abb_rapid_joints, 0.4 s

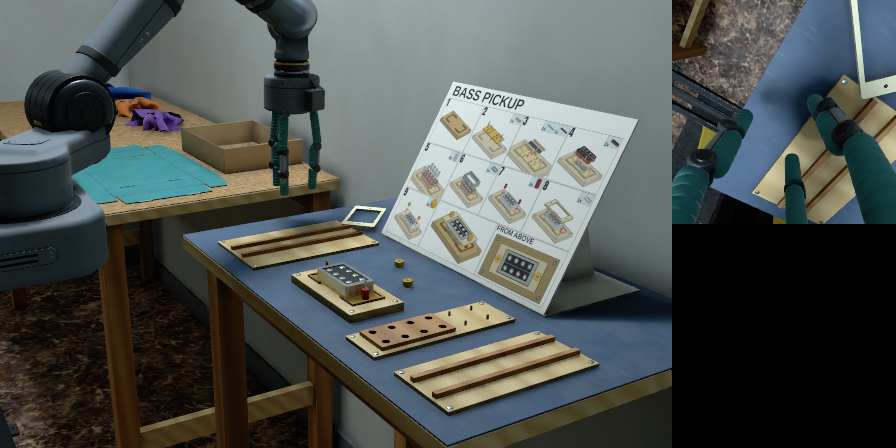R joints -51 38 39 84 -19 69 97, 561 215 80, -3 0 -100, 97 -23 -3, 64. Torso joints 732. Base. Camera -88 -1172 493, 45 84 -31, 88 -47 -1
MoveAbsJ [-50.7,37.9,38.7,84.1,-18.6,69.3,96.9], vmax, fine, tool0;
g_MoveTo 63.9;
Set_torso [732.0];
Set_base [0.0,0.0,0.0];

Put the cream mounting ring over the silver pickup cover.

MoveAbsJ [-38.8,27.5,51.7,59.8,-23.8,84.2,107.7], vmax, fine, tool0;
g_MoveTo 101.8;
Set_base [0.0,-0.1,0.0];
